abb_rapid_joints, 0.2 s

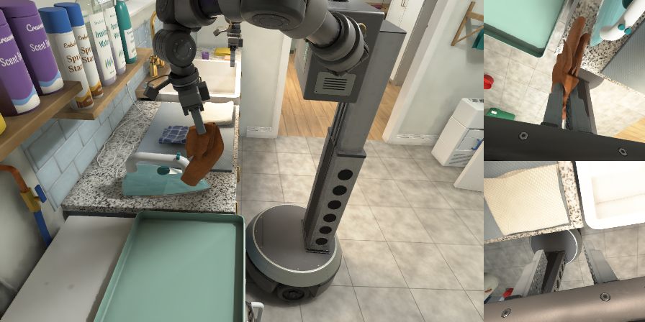R joints 118 58 -122 129 -66 11 -24, 406 -334 227, -1 17 -99, 5 -98 -17, 50. L joints 132 50 -136 108 -78 33 -25, 427 411 301, -22 -6 -97, 28 -96 0, 7. Torso joints 849. Base. Camera 300 1041 681, 2 -80 -61, -100 -6 5
T_ROB_R: MoveAbsJ [118.3,58.4,-122.2,128.6,-66.0,10.6,-24.4], vmax, fine, tool0;
T_ROB_R: g_MoveTo 50.3;
T_ROB_L: MoveAbsJ [132.4,50.1,-135.8,108.5,-77.8,33.1,-25.4], vmax, fine, tool0;
T_ROB_L: g_MoveTo 6.5;
Set_torso [849.3];
Set_base [0.0,0.0,0.0];

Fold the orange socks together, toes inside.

T_ROB_R: MoveAbsJ [118.4,58.4,-122.2,128.6,-66.1,10.7,-24.3], vmax, fine, tool0;
T_ROB_L: MoveAbsJ [130.1,45.6,-131.3,117.6,-73.1,32.9,-18.5], vmax, fine, tool0;
T_ROB_L: g_MoveTo 4.6;
Set_torso [848.4];
